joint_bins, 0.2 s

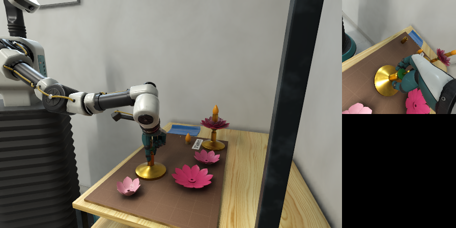R joints 52 36 46 60 -100 -85, 523 -465 81, 0 0 -100, 39 92 0, 34, tips 15 23 124, 23 71 126, 7 71 125, -10 40 66, -22 39 60. Torso joints 387. Base. Camera 414 -1097 407, 27 93 -26, 96 -28 1

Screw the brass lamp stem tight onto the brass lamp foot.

128 128 129 128 128 128 54 128 137 128 128 119 128 128 119 128 128 128 128 128 128 128 128 128 128 128
